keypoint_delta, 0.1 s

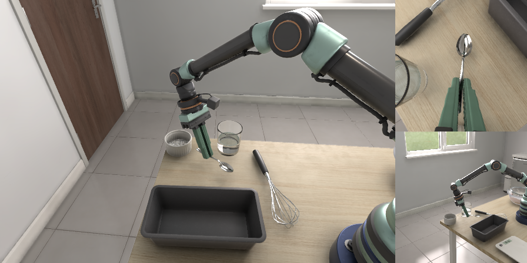R 23 436 480, 29 91 -28, -70 1 -71, 6. Camera 489, -1 60 80, 100 1 0

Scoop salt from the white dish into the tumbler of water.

R492457510464515524473514533
